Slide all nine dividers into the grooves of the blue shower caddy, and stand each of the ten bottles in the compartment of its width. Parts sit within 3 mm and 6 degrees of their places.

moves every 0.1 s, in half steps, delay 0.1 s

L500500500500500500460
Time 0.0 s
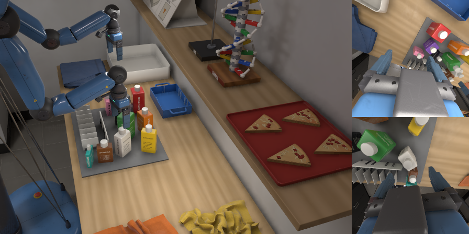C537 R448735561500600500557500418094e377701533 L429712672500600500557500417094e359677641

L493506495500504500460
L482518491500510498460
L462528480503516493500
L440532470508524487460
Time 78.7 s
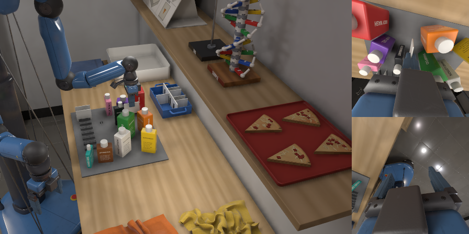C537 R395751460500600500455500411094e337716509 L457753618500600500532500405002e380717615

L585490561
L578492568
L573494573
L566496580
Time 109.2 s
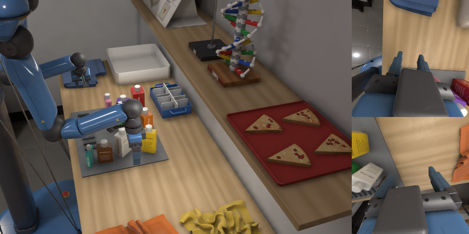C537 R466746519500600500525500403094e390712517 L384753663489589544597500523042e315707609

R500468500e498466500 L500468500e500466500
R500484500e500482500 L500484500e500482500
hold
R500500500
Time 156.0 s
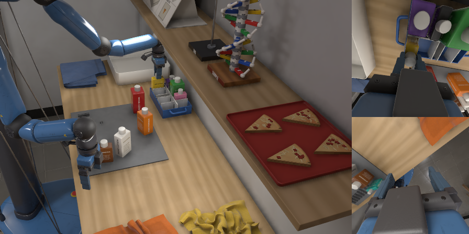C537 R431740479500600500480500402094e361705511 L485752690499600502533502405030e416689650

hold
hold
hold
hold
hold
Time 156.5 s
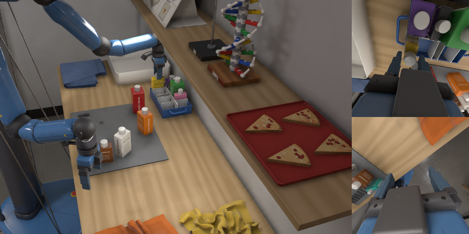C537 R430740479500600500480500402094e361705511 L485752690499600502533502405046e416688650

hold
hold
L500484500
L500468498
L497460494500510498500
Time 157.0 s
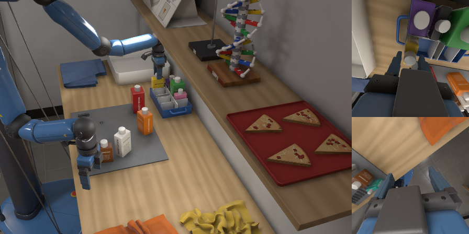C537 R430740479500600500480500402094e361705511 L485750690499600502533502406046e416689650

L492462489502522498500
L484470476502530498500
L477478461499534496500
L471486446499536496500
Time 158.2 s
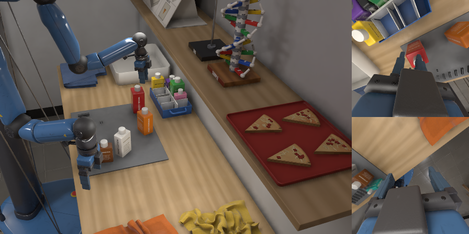C537 R430740479500600500480500402094e361705511 L467740654508600499464502407031e389704630

L456504408498536498500
L458504408497536496500
L458504406495536497500
L456506406496536499500
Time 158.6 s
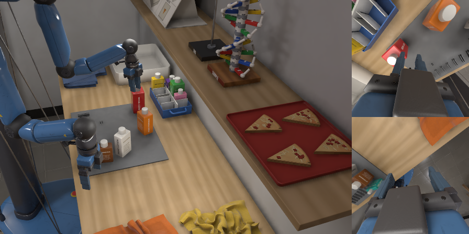C537 R430740479500600500480500402094e361705511 L457741633509599495440502420031e376707624

L456506408496536499500
L458506410496536499500
L460506409496536499500
L460506409496536499500
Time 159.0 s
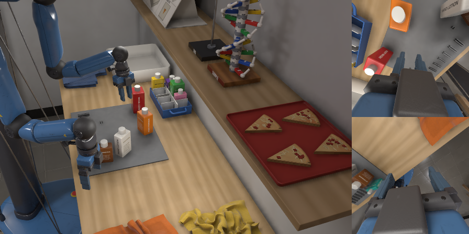C537 R430740479500600500480500402094e361705511 L447742613509599491420501440031e366707623

L460506409494536499500
L459508412494536499500
L461508413496536499500
L462508417496536501500
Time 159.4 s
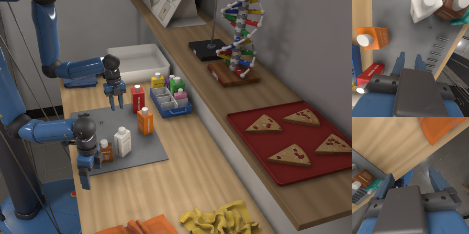C537 R430740479500600500480500402094e361705511 L438744593507599486407501464031e361707625

L462510419494536501500
L462510419494536501500
L462508421494536501500
L463508423494536501500
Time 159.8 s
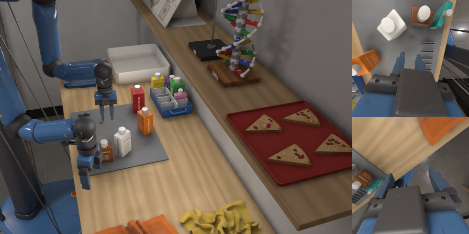C537 R430740479500600500480500402094e361705511 L429746575502598482400501492031e362707627

L465510423494536501500
L467510426494536501500
L466510431496536501500
L467512435496536501500
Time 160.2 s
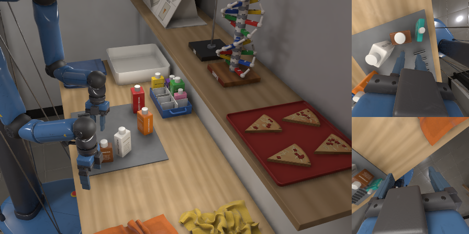C537 R430740479500600500480500402094e361705511 L421748559496598479402500520031e366707625

L469512438496536503500
L475514447496534503500
L480514463496530503500
L489514482496518503500
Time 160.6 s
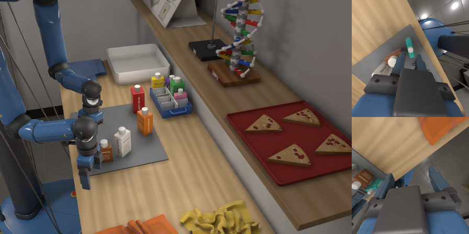C537 R430740479500600500480500402094e361705511 L414751545489597479411500545031e371707619

L497512494
L500508500
hold
hold
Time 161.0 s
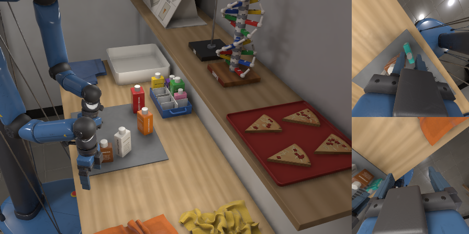C537 R430740479500600500480500402094e361705511 L413754543486597478415500552031e372707618

hold
hold
L500512500
L502526502500502500500
L502530502
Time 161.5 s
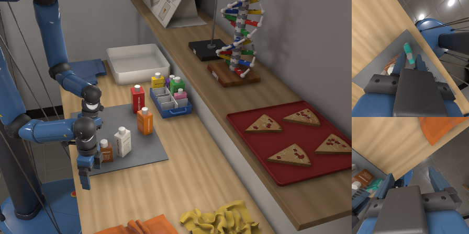C537 R430740479500600500480500402094e361705511 L413755543486597478415500552031e372707618

L500528500500500500470
L500518500
L500506500
hold
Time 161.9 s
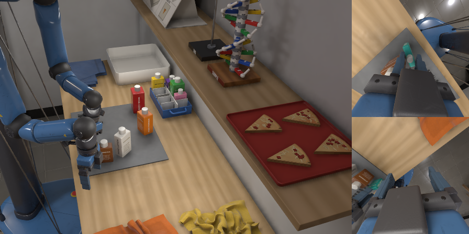C537 R430740479500600500480500402094e361705511 L413761543486597478415500553030e371707618

L500500500
hold
hold
L500492502
L499480508500496500500
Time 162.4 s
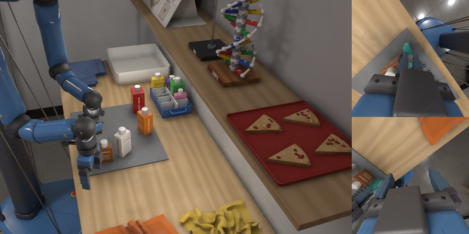C537 R430740479500600500480500402094e361705511 L413760543486597478415500553016e371707618

L497468531500486500500
L497462557500476500500
L500456581500468500500
L504454595500464500500
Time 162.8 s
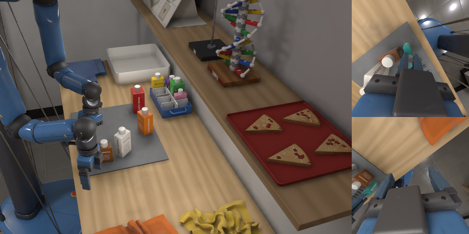C537 R431740479500600500480500402094e361705511 L413753552489597476409500541016e367707624

L510456598500464500500
L518460596502462500500
L528462593502462500500
L537466589502462500500
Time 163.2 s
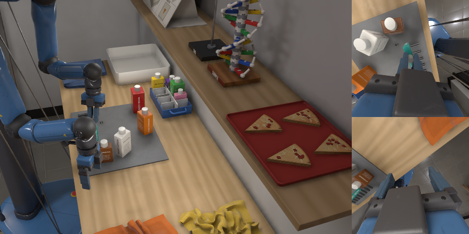C537 R430740479500600500480500402094e361705511 L416744573496596474401500513016e355705632

L547472585502462500500
L552476582500462500500
L562480579500462500500
L572482577502462500500
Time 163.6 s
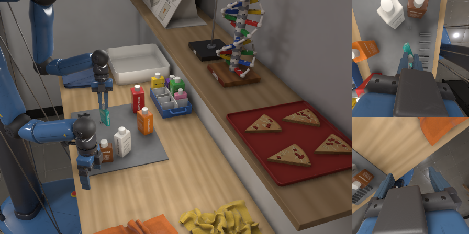C537 R430740479500600500480500402094e361705511 L426737592504596474401500484016e350705629

L577486574502464500500
L583490571502462500500
L587492569502462500500
L589492568502462500500
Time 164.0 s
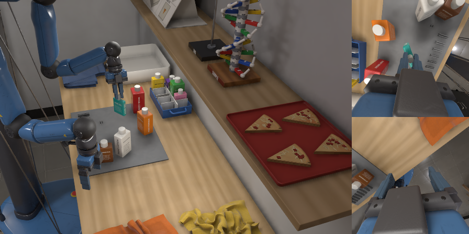C537 R430740479500600500480500402094e361705511 L443735608511597476410500457016e360707623

L591494570500462500500
L591498570500462500500
L589500572502462500500
L588500574502462498500
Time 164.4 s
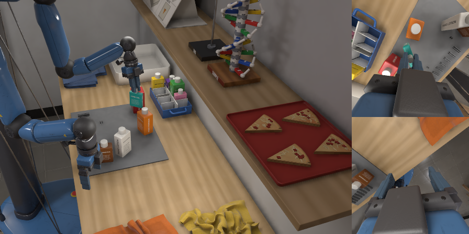C537 R430740479500600500480500402094e361705511 L463734623516597480426499433016e377706624

L584502577502462498500
L578504580502462500500
L573506587500462500500
L566508590500464498500
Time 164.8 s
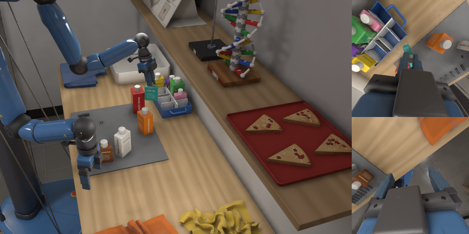C537 R430740479500600500480500402094e361705511 L480735641521597486448499415016e392703629

L556512590502464498500
L547512585502466500500
L534512571500470500500
L521514553500476500500
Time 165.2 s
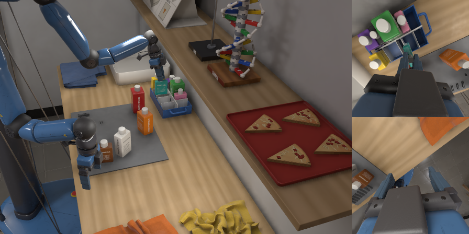C537 R430740479500600500480500402094e361705511 L492738660524597492472499404016e403699636

L511514531502486500500
L506510511502494498500
hold
L498500498500498500500
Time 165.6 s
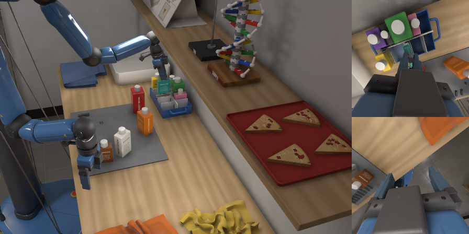C537 R430740479500600500480500402094e361705511 L494741665526597495481500402016e406697639

hold
hold
hold
L500510500
L500522498
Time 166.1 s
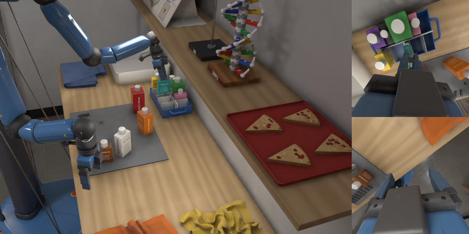C537 R430740479500600500480500402094e361705511 L494741665525597495482500402016e406697638

L498530498
L498536500
L498542500
L500548500
